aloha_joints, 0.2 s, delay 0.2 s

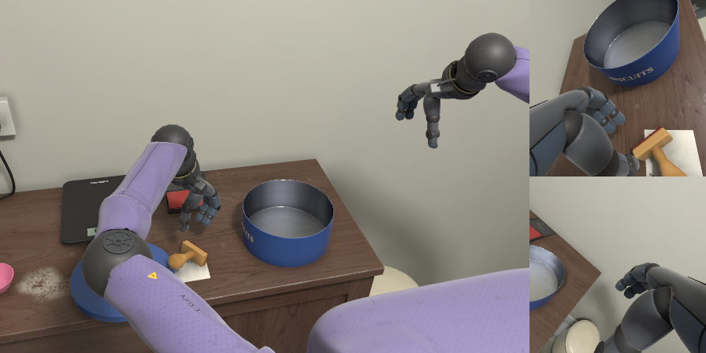R joints 134 29 -80 95 84 -97 64, 562 -121 318, 0 0 -100, 100 0 0, 83, tips 17 -11 104, 26 92 107, 7 92 107. L joints 114 39 -98 68 105 -74 -26, 652 282 82, -19 26 -95, -57 76 32, 42, tips 17 -11 106, 26 -69 106, 7 -69 106. Torso joints 182. Camera -135 405 784, 76 -26 -59, -27 -96 6
[1.991, 0.685, -1.713, 1.180, 1.837, -1.294, -0.462, 0.51, 0.017, -0.011, 0.106, 0.026, -0.069, 0.106, 0.007, -0.069, 0.106, 2.340, 0.514, -1.392, 1.652, 1.468, -1.695, 1.121, 1.00, 0.017, -0.011, 0.104, 0.026, 0.092, 0.107, 0.007, 0.092, 0.107, 0.182]

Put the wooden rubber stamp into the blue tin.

[1.963, 0.708, -1.709, 1.209, 1.827, -1.265, -0.468, 0.41, 0.017, -0.018, 0.105, 0.026, -0.065, 0.105, 0.007, -0.067, 0.105, 2.339, 0.515, -1.392, 1.652, 1.467, -1.694, 1.121, 1.00, 0.017, -0.011, 0.104, 0.026, 0.092, 0.107, 0.007, 0.092, 0.107, 0.182]
